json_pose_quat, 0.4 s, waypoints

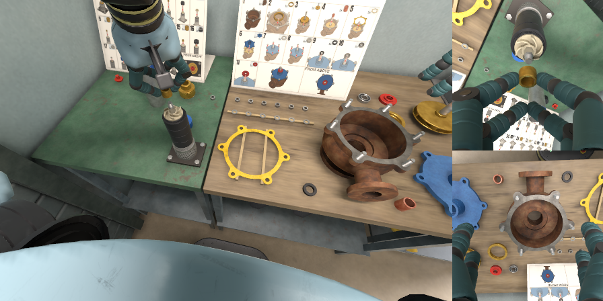R 402 -300 1120, 0 0 -100, 0 100 0, 112, tips 19 -66 131, 19 66 131, -19 66 131, -19 -66 131. L 386 195 1064, 29 20 -94, -58 81 -1, 15, tips 18 16 131, 19 -16 131, -19 -7 127, -19 6 128. Base. Camera 120 14 1288, 52 11 -85, 21 -98 0
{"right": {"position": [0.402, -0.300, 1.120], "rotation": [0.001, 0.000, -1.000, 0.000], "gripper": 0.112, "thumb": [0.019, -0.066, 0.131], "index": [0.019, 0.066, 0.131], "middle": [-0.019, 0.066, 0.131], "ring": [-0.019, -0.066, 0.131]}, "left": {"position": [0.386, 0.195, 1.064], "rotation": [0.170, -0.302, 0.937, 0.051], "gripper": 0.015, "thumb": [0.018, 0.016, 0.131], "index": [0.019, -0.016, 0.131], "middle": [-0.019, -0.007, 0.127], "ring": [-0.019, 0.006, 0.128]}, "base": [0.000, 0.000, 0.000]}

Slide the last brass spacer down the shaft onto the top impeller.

{"left": {"position": [0.384, 0.196, 1.062], "rotation": [0.165, -0.297, 0.939, 0.052], "gripper": 0.001, "thumb": [0.018, 0.007, 0.128], "index": [0.019, -0.003, 0.126], "middle": [-0.019, -0.004, 0.126], "ring": [-0.019, 0.002, 0.126]}}
